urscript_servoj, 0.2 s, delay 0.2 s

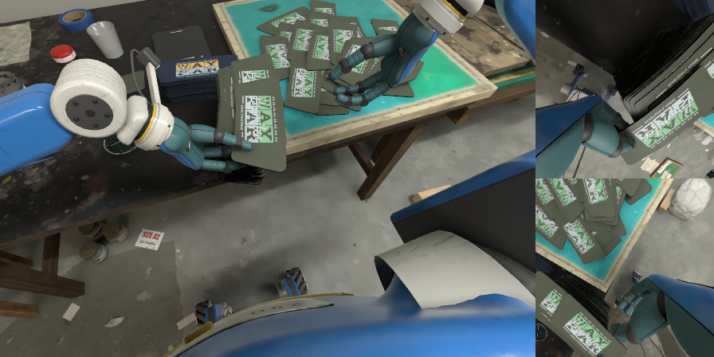R joints 10 74 16 127 109 -97 148, 412 -255 236, 20 88 -42, -9 -41 -91, 27, tips 15 26 125, 21 68 125, 4 68 125. L joints 62 51 -58 127 95 -60 160, 381 -75 171, -21 -95 -21, -5 -21 98, 0, tips 15 -39 124, 21 -51 125, 4 -53 125. Torso joints 486. Base. Head -19 59. Camera 117 -24 521, 48 -17 -86, -33 -94 0
servoj([0.1831, 1.2922, 0.2748, 2.2094, 1.9052, -1.6873, 2.5813]) # right
rq_move(183) # right
set_thumb([0.015, 0.026, 0.125]) # right
set_index([0.021, 0.068, 0.125]) # right
set_middle([0.004, 0.068, 0.125]) # right
servoj([1.0813, 0.8919, -1.0039, 2.2204, 1.6533, -1.0471, 2.7858]) # left
rq_move(255) # left
set_thumb([0.015, -0.039, 0.124]) # left
set_index([0.021, -0.051, 0.125]) # left
set_middle([0.004, -0.053, 0.125]) # left
set_torso([0.486])
set_base([0.000, 0.000, 0.0000])
set_head([-0.3356, 1.0309])

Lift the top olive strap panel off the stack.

servoj([0.1734, 1.2560, 0.2526, 2.1897, 1.8936, -1.6682, 2.5334]) # right
rq_move(184) # right
set_middle([0.004, 0.068, 0.126]) # right
servoj([1.1023, 0.9313, -0.9727, 2.2908, 1.5722, -1.0226, 2.8106]) # left
set_thumb([0.016, -0.051, 0.120]) # left
set_index([0.020, -0.041, 0.122]) # left
set_middle([0.004, -0.049, 0.123]) # left
